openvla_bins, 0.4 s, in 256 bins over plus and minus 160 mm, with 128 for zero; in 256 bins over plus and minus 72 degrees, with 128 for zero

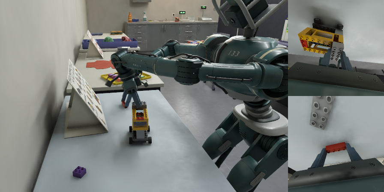R -108 35 1332, -32 92 22, 36 33 -87, 62. L -25 31 1014, 34 87 35, -5 -36 93, 30. Base. Camera 533, 0 -93 -36

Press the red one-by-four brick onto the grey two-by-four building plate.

128 128 128 128 128 127 122 128 130 129 128 129 126 3 128 128 128
